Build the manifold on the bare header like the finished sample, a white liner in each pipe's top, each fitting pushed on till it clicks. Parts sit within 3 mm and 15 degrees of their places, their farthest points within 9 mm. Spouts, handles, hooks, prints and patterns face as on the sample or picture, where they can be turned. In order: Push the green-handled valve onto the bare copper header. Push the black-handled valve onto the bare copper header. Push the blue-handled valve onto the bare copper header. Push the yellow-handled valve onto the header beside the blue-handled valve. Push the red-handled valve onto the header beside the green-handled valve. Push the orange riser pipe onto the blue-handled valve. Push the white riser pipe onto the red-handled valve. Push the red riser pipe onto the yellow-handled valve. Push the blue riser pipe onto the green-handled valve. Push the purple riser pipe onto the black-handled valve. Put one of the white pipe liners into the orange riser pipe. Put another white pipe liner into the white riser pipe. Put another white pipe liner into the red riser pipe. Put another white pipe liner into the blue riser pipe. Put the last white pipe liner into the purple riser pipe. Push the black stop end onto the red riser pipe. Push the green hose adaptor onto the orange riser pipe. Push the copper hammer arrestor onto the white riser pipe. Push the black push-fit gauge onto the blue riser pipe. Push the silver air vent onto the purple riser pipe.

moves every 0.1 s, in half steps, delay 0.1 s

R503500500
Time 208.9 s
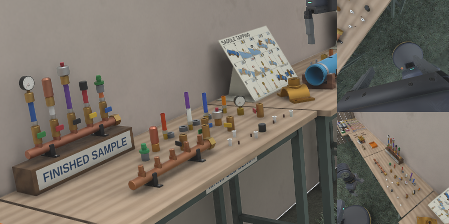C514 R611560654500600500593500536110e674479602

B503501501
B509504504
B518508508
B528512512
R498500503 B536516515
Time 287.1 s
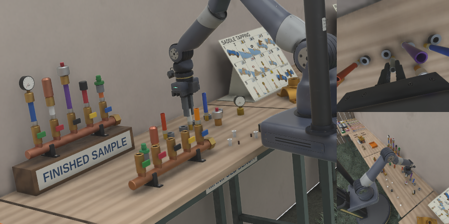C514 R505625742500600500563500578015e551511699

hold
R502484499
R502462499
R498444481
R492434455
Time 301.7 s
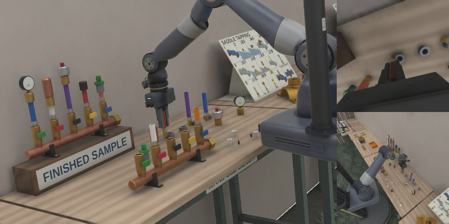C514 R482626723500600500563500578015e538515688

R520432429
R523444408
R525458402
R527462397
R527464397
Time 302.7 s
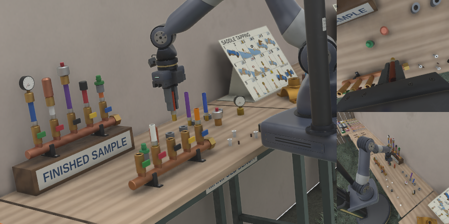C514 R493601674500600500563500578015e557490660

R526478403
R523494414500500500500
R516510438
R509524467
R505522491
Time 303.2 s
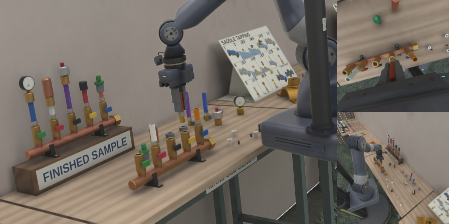C514 R498598650500600501563499578015e564486650

R502510499
hold
hold
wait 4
R503500503
hold
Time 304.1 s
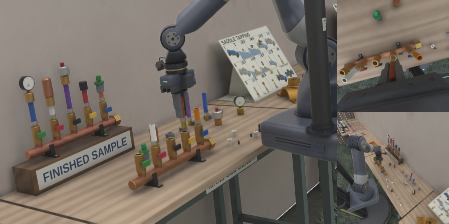C514 R499601649500600500563500578015e562487650

hold
hold
R503506500
R503514500
R503516500
R503512500
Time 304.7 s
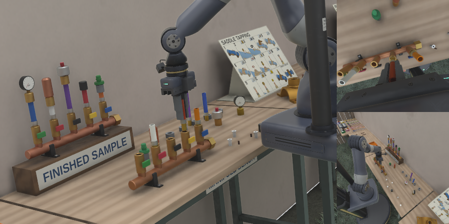C514 R499603649500600500563500578015e561488650

R501510502
R500512500
R500514500
R501512502
R501510502498500501500
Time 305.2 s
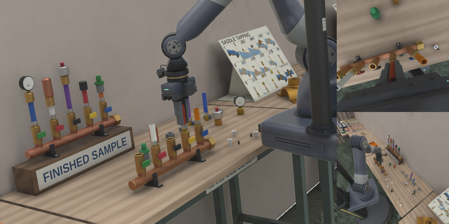C514 R499607649500600500563500578015e558489650

R501508502
R501508502
R501510502
R501514502
R501518502
R501522502
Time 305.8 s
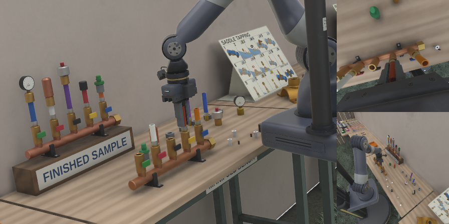C514 R499608649500600500563500578015e557489650

R501524502
R501528502
R501530502
R501534502
R501538502
R501542502
hold
R501526502
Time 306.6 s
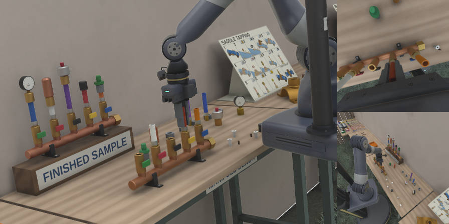C514 R499608649500600500563501578015e557490650

R501508502
R501504502
hold
hold
R501498502
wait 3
R501500502500500500523
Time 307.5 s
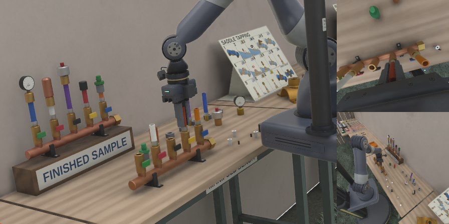C514 R499608649500600500563500578015e558490650

hold
hold
hold
hold
hold
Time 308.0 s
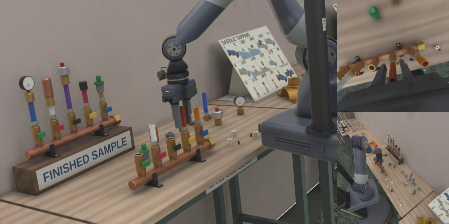C514 R499608649500600500563500578038e557490650

R503490500
R502470499
R500448500
R501424502
R505418512
R509434536500502500500
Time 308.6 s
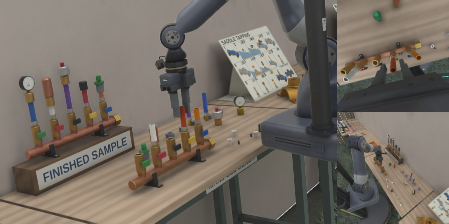C514 R499598649500600500563500578038e564486650

R512458565
R516482588500504500500
R519500601500506500500
R521510604502506499500
R522512606502506499500
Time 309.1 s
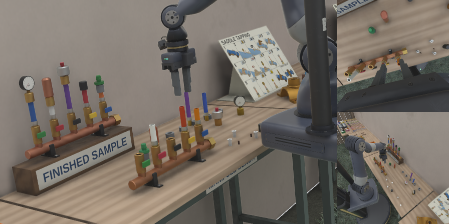C514 R502588667499600499565501576038e572483656

R521512604501506502500
R520512603501506502500
R521512604502508499500
R521512604502508499500
R523512603500508500500
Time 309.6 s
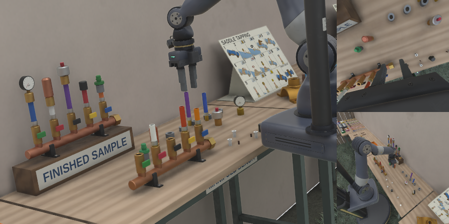C514 R508591696500600500570500571038e570485666

R520512603501508502500
R520512603503508500500
R521512602502506499500
R521512604500506500500
R520512603501508502500
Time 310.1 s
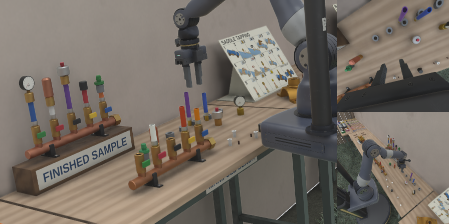C514 R513595725500600500575500566038e567490680

R521512602503508500500
R521514602502506499500
R520516603500504500500
R519522596500504500500
R518530581503504500500
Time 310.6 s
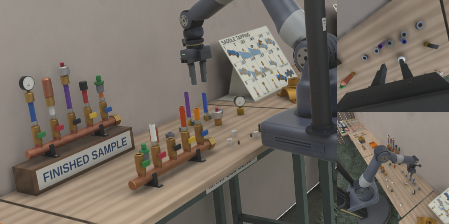C514 R519599753500600499579500562038e565499696

R513536559503504500500
R507532531
R505524512
R503510503
hold
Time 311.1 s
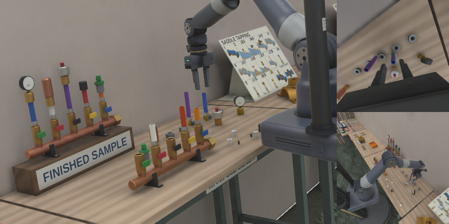C514 R521607767500600500580500560038e563508707

hold
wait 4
R502498496
hold
R500498497
hold
